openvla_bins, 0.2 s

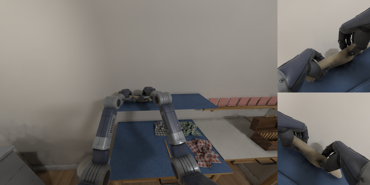R 42 33 690, -23 48 84, -15 -88 46, 10, tips 15 33 124, 21 58 125, 4 58 125, -13 55 122, -27 56 109. L -62 45 696, 26 46 85, -3 88 -47, 10, tips 15 -34 124, 21 -60 125, 4 -59 125, -13 -55 122, -28 -57 110. Base. Head -3 26. Camera 1477, 0 -90 -44

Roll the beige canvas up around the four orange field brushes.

128 128 128 128 128 128 0 128 128 128 128 128 128 128 128 128 128 128 128 128 128 128 128 128 128 128 128 128 25 128 128 128 128 128 128 128 128 128 128 128 128 128 128 128 128 128 128 128 128
